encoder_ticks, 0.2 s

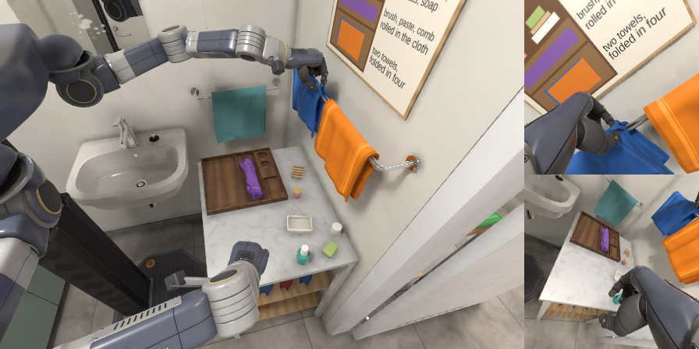R joints 79 90 -98 92 124 -64 -67, 432 -309 272, 0 0 -100, 34 94 0, 19, tips 15 23 125, 15 71 126, 6 44 74, -10 40 66, -21 39 59. L joints 21 97 -80 65 42 -58 55, 744 97 485, 47 1 -88, -88 0 -47, 0, tips 15 -37 124, 16 -57 125, 6 -45 64, -10 -42 57, -22 -41 52. Torso joints 699. Base. Camera 429 -530 850, 15 66 -74, 97 -23 -1
2945,3071,933,3096,3457,1323,1283,19,15,23,125,15,71,126,6,44,74,-10,40,66,-21,39,59,2285,3154,1142,2791,2529,1383,2677,0,15,-37,124,16,-57,125,6,-45,64,-10,-42,57,-22,-41,52,699,0,0,2048

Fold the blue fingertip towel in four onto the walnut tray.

2945,3071,933,3096,3457,1323,1283,20,15,23,124,15,71,126,6,44,74,-10,40,66,-22,39,59,2285,3157,1145,2793,2532,1379,2676,0,16,-43,122,17,-50,123,6,-45,64,-10,-43,57,-21,-41,52,699,0,0,2048
